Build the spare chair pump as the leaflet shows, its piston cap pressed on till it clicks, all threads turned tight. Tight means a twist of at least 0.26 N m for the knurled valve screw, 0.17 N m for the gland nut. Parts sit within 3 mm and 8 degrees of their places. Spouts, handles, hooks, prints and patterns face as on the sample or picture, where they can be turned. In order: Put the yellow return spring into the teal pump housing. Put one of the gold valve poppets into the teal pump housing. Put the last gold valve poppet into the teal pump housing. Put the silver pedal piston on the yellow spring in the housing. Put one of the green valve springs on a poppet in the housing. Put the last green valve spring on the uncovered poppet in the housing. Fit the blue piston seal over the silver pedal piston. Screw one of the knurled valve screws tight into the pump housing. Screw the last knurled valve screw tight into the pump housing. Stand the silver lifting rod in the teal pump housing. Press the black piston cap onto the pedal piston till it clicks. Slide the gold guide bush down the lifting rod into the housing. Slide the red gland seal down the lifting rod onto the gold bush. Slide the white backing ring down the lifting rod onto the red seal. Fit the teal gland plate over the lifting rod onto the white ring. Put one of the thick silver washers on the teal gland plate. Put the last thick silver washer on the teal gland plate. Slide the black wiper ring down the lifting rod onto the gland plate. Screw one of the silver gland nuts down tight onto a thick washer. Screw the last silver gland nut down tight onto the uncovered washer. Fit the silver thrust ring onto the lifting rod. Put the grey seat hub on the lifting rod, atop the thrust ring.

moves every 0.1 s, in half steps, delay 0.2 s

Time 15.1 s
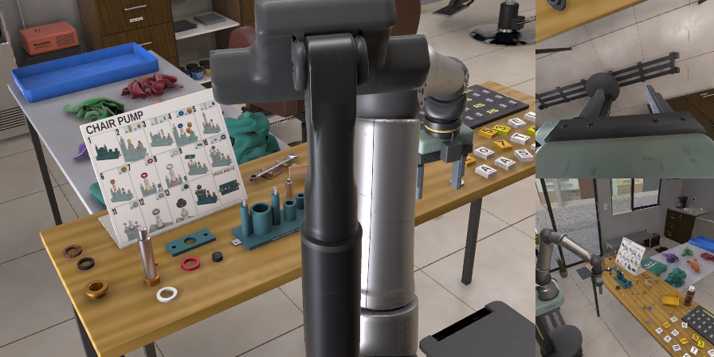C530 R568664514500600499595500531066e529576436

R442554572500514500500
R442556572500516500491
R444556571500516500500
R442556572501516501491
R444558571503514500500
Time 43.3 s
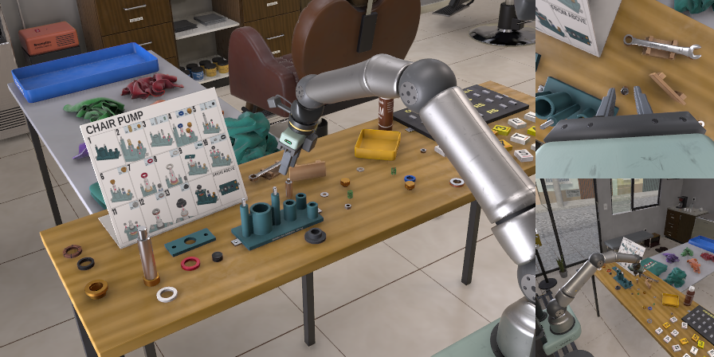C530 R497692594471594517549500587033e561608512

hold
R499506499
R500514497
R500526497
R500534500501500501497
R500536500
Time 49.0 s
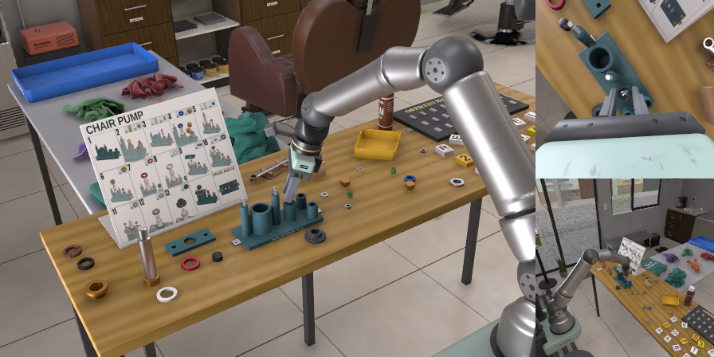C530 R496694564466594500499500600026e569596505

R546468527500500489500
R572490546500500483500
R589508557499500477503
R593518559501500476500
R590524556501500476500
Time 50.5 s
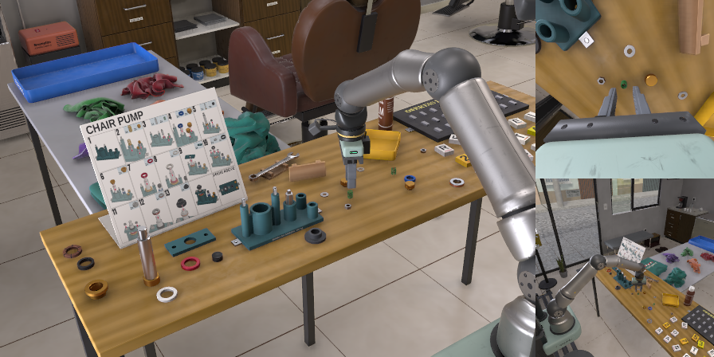C530 R536702589500600500500500600029e572604515

hold
hold
hold
R499500499
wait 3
R500506500
R499514499
R499526499500498500500
R500532497500498500497
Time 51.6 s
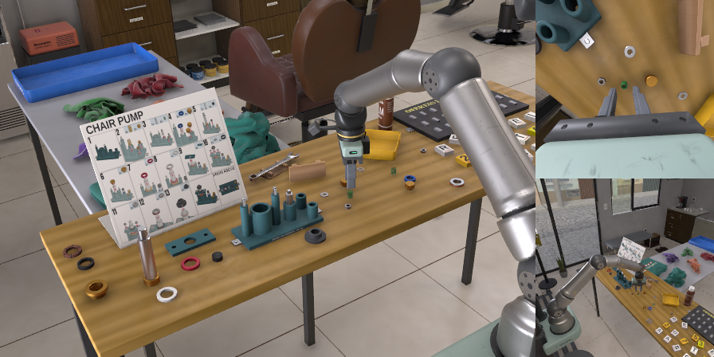C530 R536702588500600500500500600029e572604515

R500528497
R499518499
R500508500
hold
R500500500
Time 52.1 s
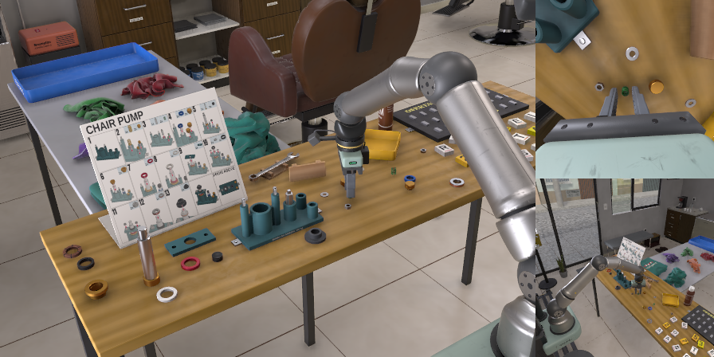C530 R536709588500600500499500600026e571607517

hold
R500500500500500500474
hold
hold
hold
hold
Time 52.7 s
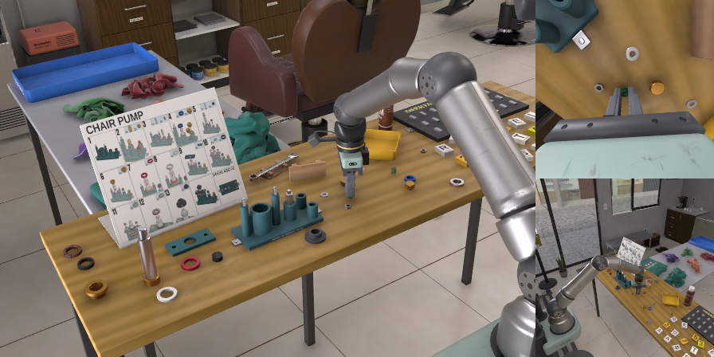C530 R536709588500600500499500600012e571607517

R500492500
R496480499
R480468492
R461462483
R440458476
R424456469
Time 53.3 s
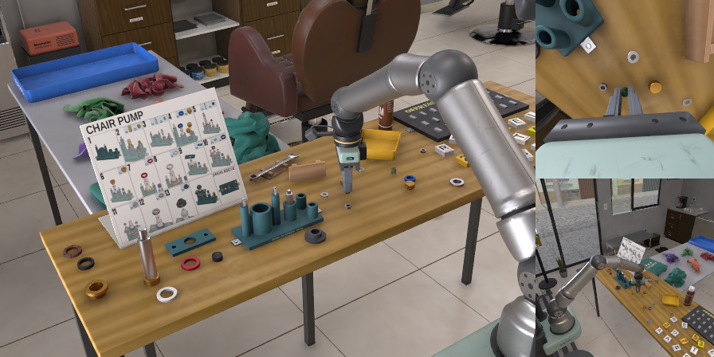C530 R533704587500600500499500600011e571605516

R419458467
R419464467
R429474471
R441484475
R463496484
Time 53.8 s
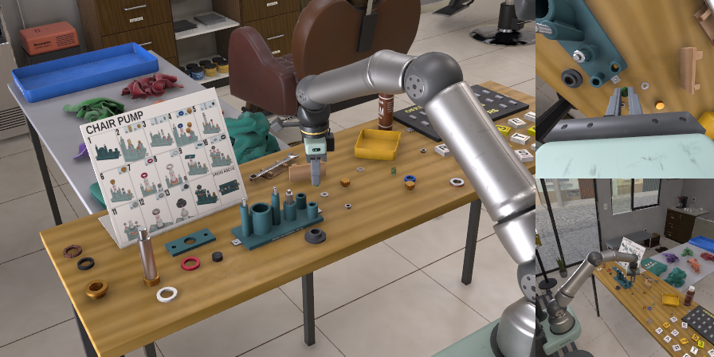C530 R512693578500600500499500600011e563604510

R479506493
R493508499
hold
hold
R500500500
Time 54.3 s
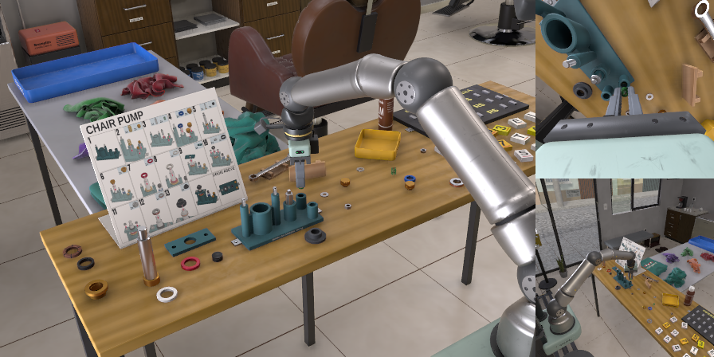C530 R505693575500600500499500600011e558606509

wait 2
R499510499
R499520499
R499526499
R500524500
R500520500
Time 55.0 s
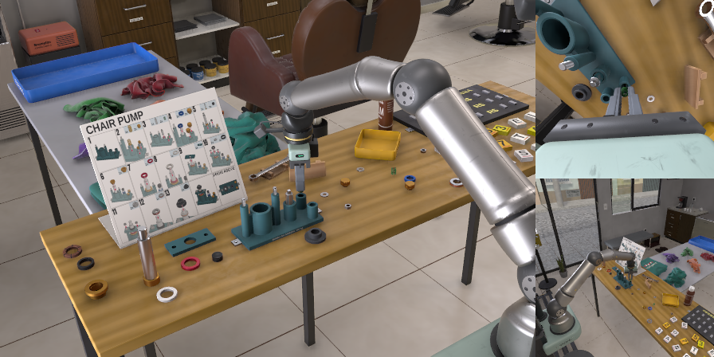C530 R504696575500600500499500600011e558606509

R500516500
R500510500
hold
hold
hold
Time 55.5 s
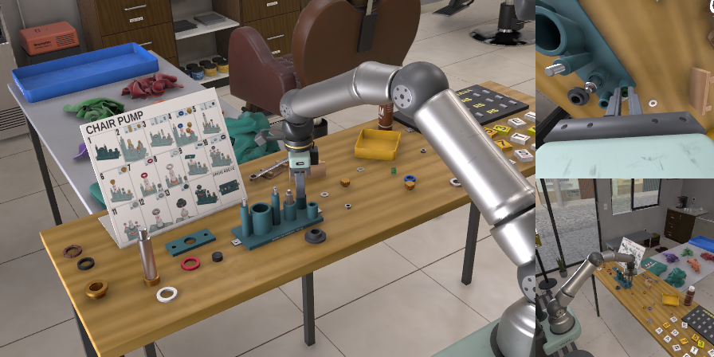C530 R504700575500600500499500600011e557608510

R500500500500500500511
hold
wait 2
R501496501
R506488503
R519484512
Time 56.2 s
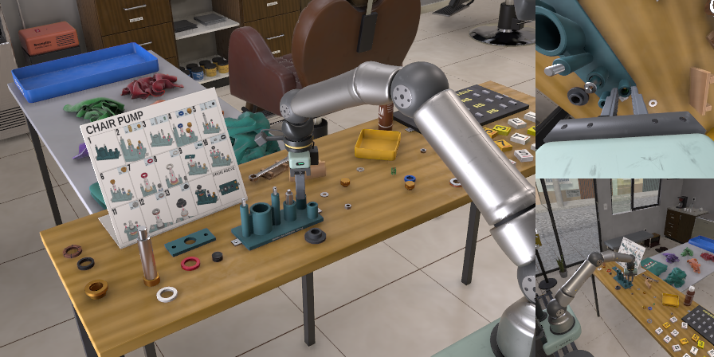C530 R504700575500600500499500600022e557608510

R540486524e514492502
R560490538
R576492548
R583496555500500500503
R586500554
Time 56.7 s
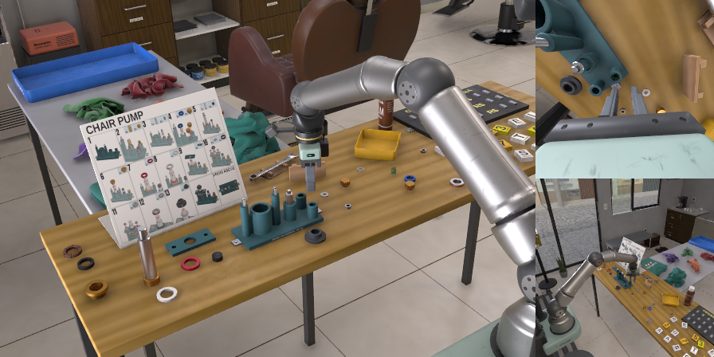C530 R512697580500600500499500600022e561606511

R586504554
R588504556
R588504556
R588504556
R586506554500500500503
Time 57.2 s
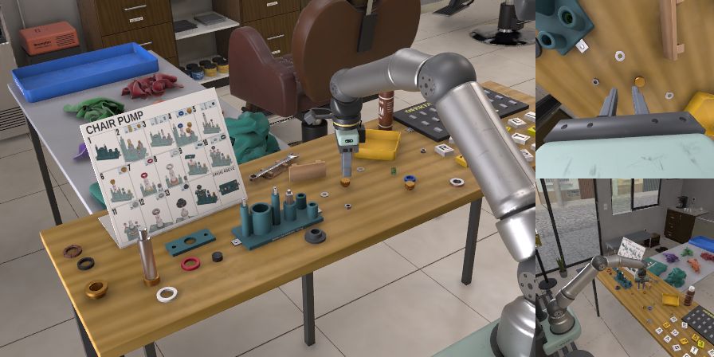C530 R536697595500600500499500600025e572607518

R586508554
R578512549
R565514542
R546514530
R527514518
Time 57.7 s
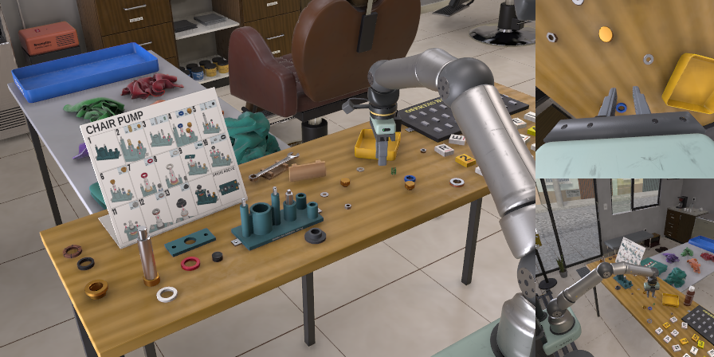C530 R560699610500600500499500600028e583614526

R512510508
hold
R501502501
hold
hold
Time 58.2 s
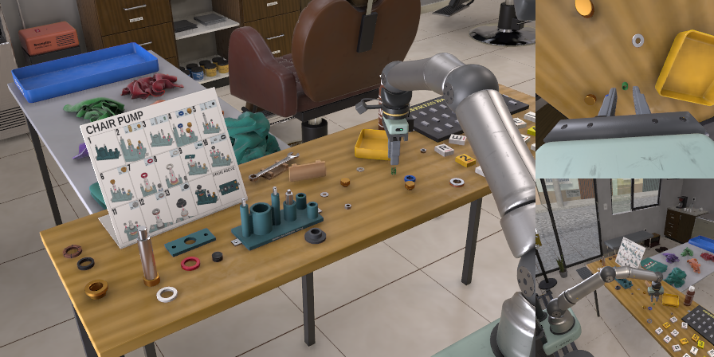C530 R567702614500600500499500600028e586618529

hold
R500506500
R503514500
R503524500500502500500
R503530500500502500497
R501528499
R501520499
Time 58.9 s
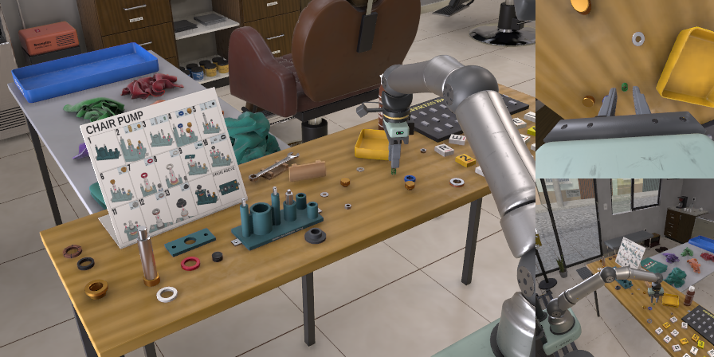C530 R568705615500600500500500600028e586619530

hold
hold
hold
hold
hold
R500500500500500500475
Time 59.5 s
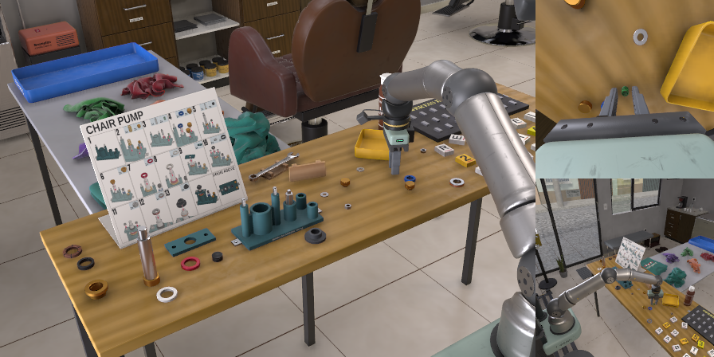C530 R568709614500600500500500600025e586621531

hold
hold
hold
R500496500
R499486499
R486476489
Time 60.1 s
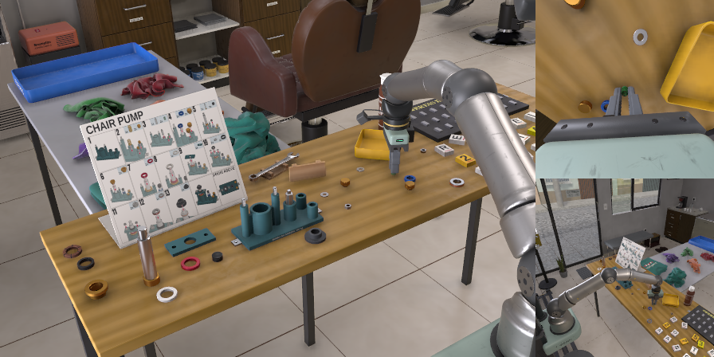C530 R568709614500600500500500600012e586621531

R465472470
R445472453
R432472441
R425474434
R422476431
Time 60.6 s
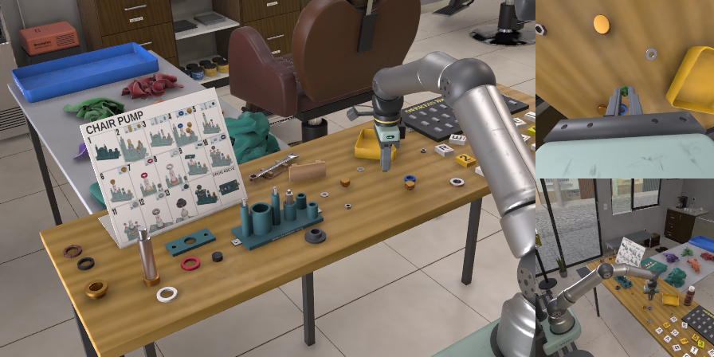C530 R559703607500600500500500600012e583614526

R422478431
R422478431
R420478430
R420480430
R422482431
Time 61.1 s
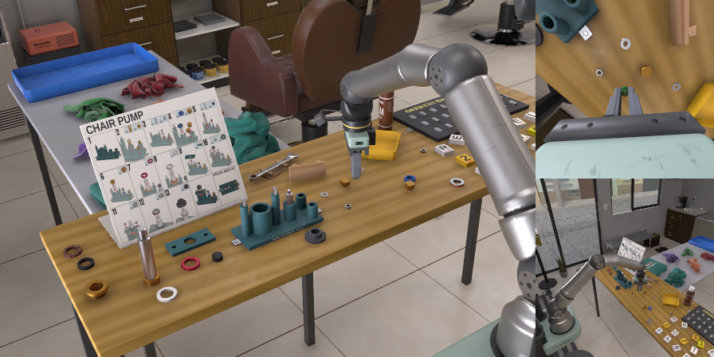C530 R537696588500600500500500600012e575602514

R422484431
R426490435
R438494446
R455500460
R471506475
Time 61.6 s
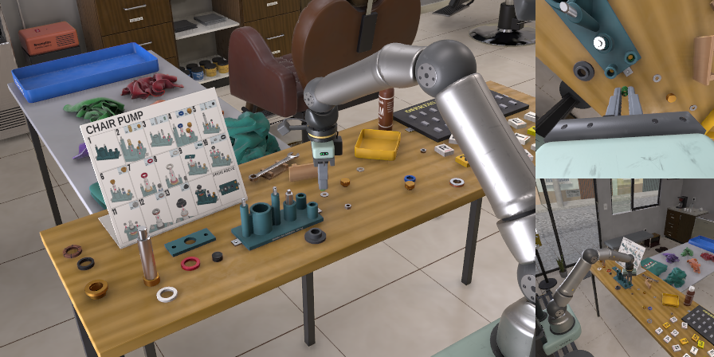C530 R516692570500600500500500600012e566597504

R484508488
hold
hold
hold
hold
hold
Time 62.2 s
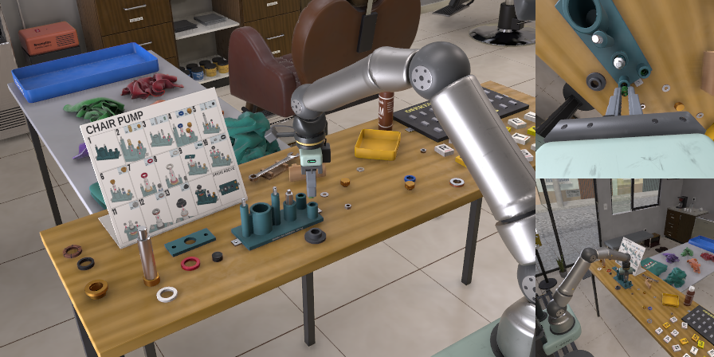C530 R510693565500600500500500600012e563597502

R501510499
R503520497
R503524497e489506500
R503524500
R500520500
R501514501
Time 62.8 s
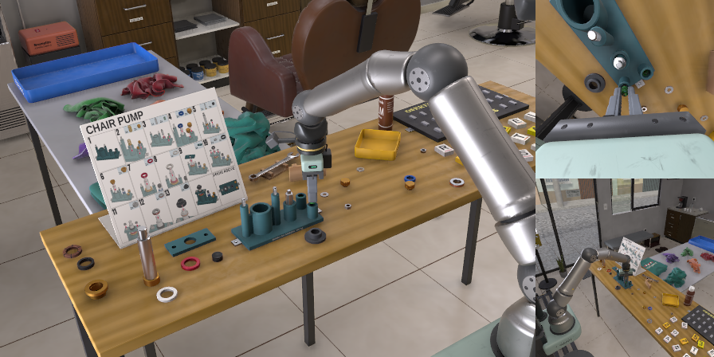C530 R511697564500600500500500600012e562597502

R500508500
hold
hold
hold
R500500500500500500510
hold
